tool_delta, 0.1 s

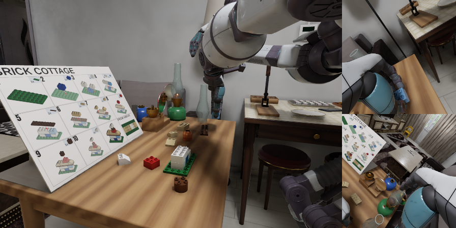R 175 -70 978, 0 100 0, -100 0 8, 119, tips 21 -14 152, 30 130 154, 6 130 155. L 193 180 822, 1 100 0, -23 0 -97, 25, tips 22 -36 153, 33 -82 154, 9 -81 154. Camera 1024, 0 23 97, 100 -1 0

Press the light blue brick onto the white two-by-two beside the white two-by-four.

R499500500500500500500t500500500i500500500 L485556491500500468485t504466487i498517494m499519492
